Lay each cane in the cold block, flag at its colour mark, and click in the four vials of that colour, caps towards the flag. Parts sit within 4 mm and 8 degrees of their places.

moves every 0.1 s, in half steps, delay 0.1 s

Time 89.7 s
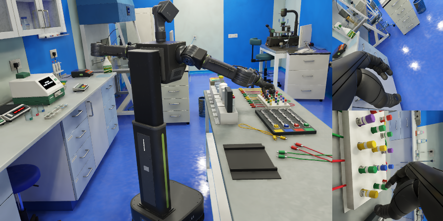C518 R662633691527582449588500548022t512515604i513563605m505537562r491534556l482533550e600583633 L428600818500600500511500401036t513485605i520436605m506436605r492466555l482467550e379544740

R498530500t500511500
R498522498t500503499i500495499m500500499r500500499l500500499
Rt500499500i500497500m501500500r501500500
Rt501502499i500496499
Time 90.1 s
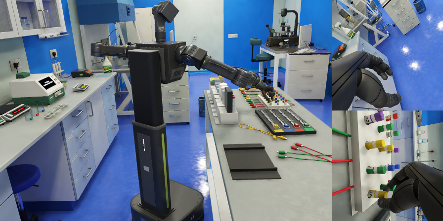C518 R662638691527582449588500548004t512527604i513551605m505537562r492534555l482533550e599585634 L428600818500600500511500401036t513485605i520436605m506436605r492466555l482467550e379544740

R500502498t502508498i501493498m500500498r500500498l501500498
Rt502508498i501495498
Ri501494498m499500497l501500498
Rm500500497r500500498l500500498
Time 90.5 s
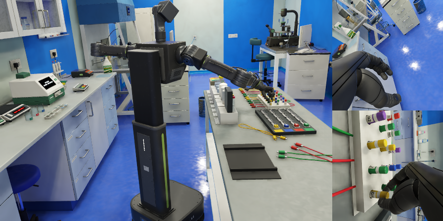C518 R662638691527582449588500548003t512528604i513550605m505537560r492534554l482533548e599585634 L428600818500600500511500401036t513485605i520436605m506436605r492466555l482467550e379544740

Rr500500498
R500496498m500500497r500500498l500500498
R500476498
R498450496502500500500m500500497r500500498l501501498
R494420486510504502500
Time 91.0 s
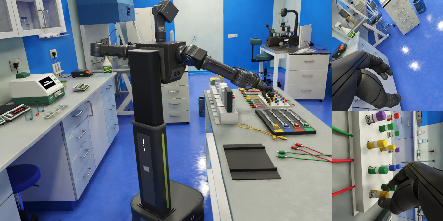C518 R662637691527582449588500548003t513528604i513550605m505537556r492534551l482533546e600584634 L428600818500600500511500401036t513485605i520436605m506436605r492466555l482467550e379544740

R488406472522510504500
R480420446532516508500r500501499l500501499
R472444424540518510500
R466472408544520510500
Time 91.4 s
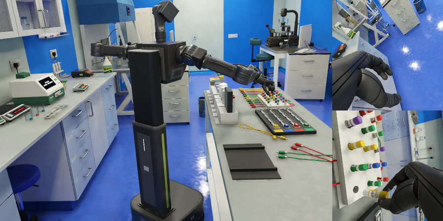C518 R660625687523588458590497543003t513528604i513550605m505537555r492534549l482534544e599575624 L428600818500600500511500401036t513485605i520436605m506436605r492466555l482467550e379544740

R462486402546520512500r499501499
R460494400546522512500
R458498400546522512500e462332438
R458500400546522514500
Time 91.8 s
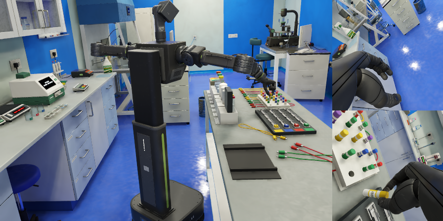C518 R656623674516595475594493534003t513528604i513550605m505537555r491535549l482534544e596559612 L428600817500600500511500401036t513485605i520436605m506436605r492466555l482467550e379544740

R458502398546522514500
R458502394546522514500
R456502394546522514500
R456502392548522514500
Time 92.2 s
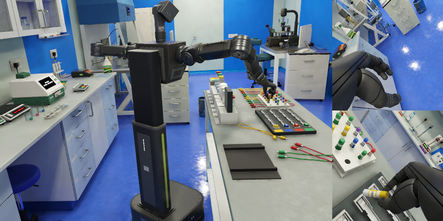C518 R649623658508600500598492520003t513528604i513550605m505537555r491535549l482535544e587533604 L428600818500600500511500401036t513485605i520436605m506436605r492466555l482467550e379544740

R456504394548522514500
R456506394546522512500
R456514398544522512500
R462538414540520512500
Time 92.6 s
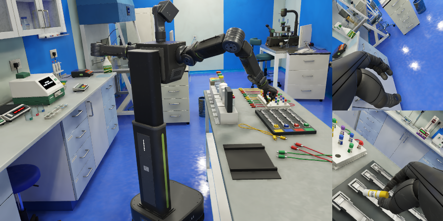C518 R643623643504597524600495507003t513528604i513550605m505537555r491535549l482535544e576530595 L428600818500600500511500401036t513485605i520436605m506436605r492466555l482467550e379544740

R470558436536516510500
R482556462524512508500
hold
hold
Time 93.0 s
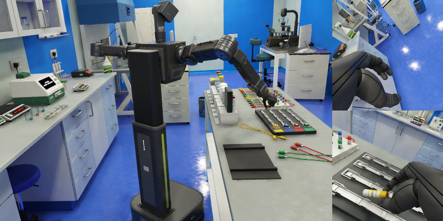C518 R639629634502591540600499498003t513528604i513550605m505537555r491535549l482535544e569538589 L428600817500600500511500401036t513485605i520436605m506436605r492466555l482467550e379544740

hold
R498500502500500500500
hold
hold
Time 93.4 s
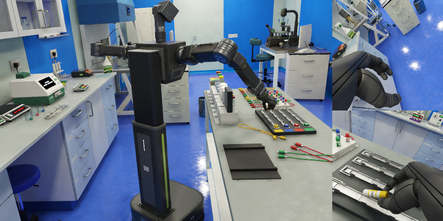C518 R638631634501591542600500497003t513528604i513550605m505537555r491535549l482535544e568541588 L428600817500600500511500401036t513485605i520436605m506436605r492466555l482467550e379544740

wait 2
R500500500
R500504500
R500512500
R500520502
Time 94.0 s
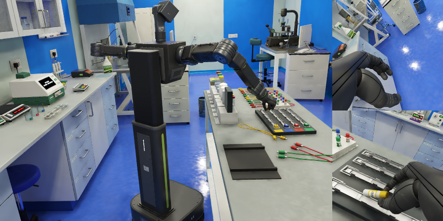C518 R638632634501591542600500497003t513528604i513550605m505537555r491535549l482535544e568541588 L428600817500600500511500401036t513485605i520436605m506436605r492466555l482467550e379544740

R500526500
R500532500
R500534500
R500534502
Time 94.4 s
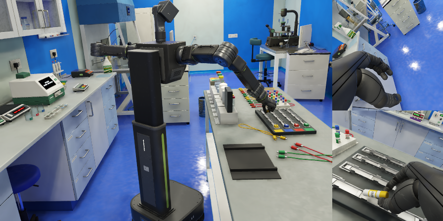C518 R638636634501591542600500497003t513528604i513550605m505537555r491535549l482535544e569544588 L428600817500600500511500401036t513485605i520436605m506436605r492466555l482467550e379544740

R500530502
R500524502
hold
hold
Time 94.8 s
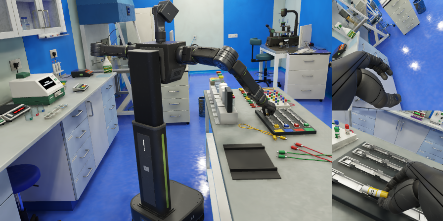C518 R638640634501591542600500497003t513528604i513550605m505537555r491535549l482535544e569549588 L428600817500600500511500401036t513485605i520436605m506436605r492466555l482467550e379544740

hold
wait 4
R500502502
hold
hold
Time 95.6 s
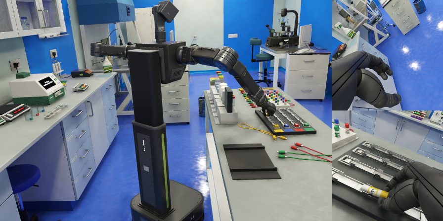C518 R638641634501591542600500497003t513528604i513550605m505537555r491535549l482535544e569550588 L428600817500600500511500401036t513485605i520436605m506436605r492466555l482467550e379544740

hold
Rt501505499i501496499
R500504502t500502500i500498500
Rt500499500i500501500
R500500502t500499500i500501500
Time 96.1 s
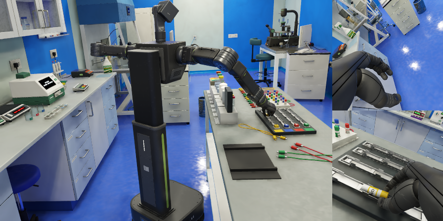C518 R638641634501591542600500497003t513528604i513550605m505537555r491535549l482535544e569550588 L428600817500600500511500401036t513485605i520436605m506436605r492466555l482467550e379544740

R500490504t500498500i500502500
R500480506t500497500i500503500
R500478506
Ri499502500m500500502r500499502l500499502
